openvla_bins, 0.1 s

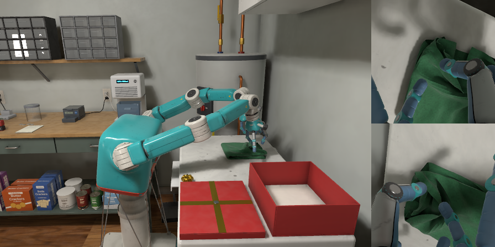R 351 92 1203, 29 90 33, -88 11 47, 26, tips 0 -20 123, 92 0 112, 0 20 123, -95 0 110. L 354 48 1334, 30 93 23, 87 -16 -46, 27, tips 0 21 123, 96 0 108, 0 -20 123, -96 0 108. Base. Camera 529, -2 -96 -29

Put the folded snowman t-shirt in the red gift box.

123 126 128 128 127 130 54 128 128 128 128 128 128 128 128 128 128 128 128 122 127 127 128 127 130 55 128 128 128 128 128 128 128 128 128 128 128 128 128 128 128
